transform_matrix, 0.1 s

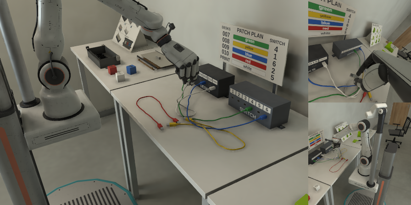R 582 -152 153, 14 6 -99, 42 -91 1, 1, tips 22 49 176, 24 79 178, 9 64 89, -15 61 79, -31 59 72. Base. Camera -31 -1128 663, 36 81 -47, 89 -44 -7
matrix: 0.897 0.418 0.142 0.582 0.414 -0.908 0.057 -0.152 0.153 0.007 -0.988 0.153; gripper: 0.001; thumb: 0.022 0.049 0.176; index: 0.024 0.079 0.178; middle: 0.009 0.064 0.089; ring: -0.015 0.061 0.079; little: -0.031 0.059 0.072
base: 0.000 0.000 0.000

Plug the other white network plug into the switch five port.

matrix: 0.949 0.280 0.144 0.588 0.279 -0.960 0.028 -0.206 0.147 0.013 -0.989 0.150; gripper: 0.000; thumb: 0.024 0.070 0.169; index: 0.026 0.060 0.171; middle: 0.009 0.063 0.090; ring: -0.015 0.060 0.079; little: -0.031 0.059 0.073
